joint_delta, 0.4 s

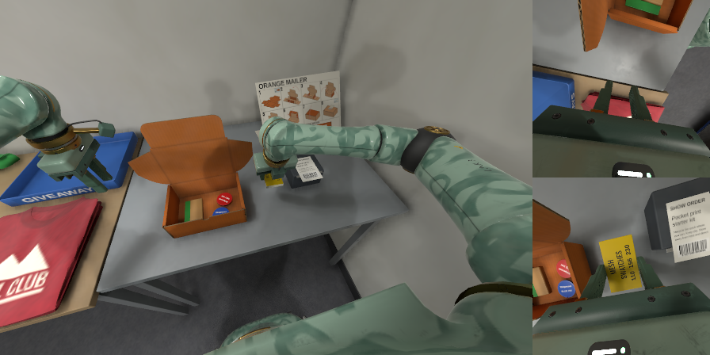R joints 80 36 -82 110 89 -107 109, 512 -141 122, 35 -4 -94, -4 -100 3, 54. L joints 85 47 -69 87 125 -127 -9, 541 306 194, 0 2 -100, -100 2 0, 30. Torso joints 315. Base. Head -16 49. Camera 150 -21 547, 63 -18 -76, -27 -96 0

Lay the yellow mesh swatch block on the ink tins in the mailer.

R520340466428515466594492 B500500500
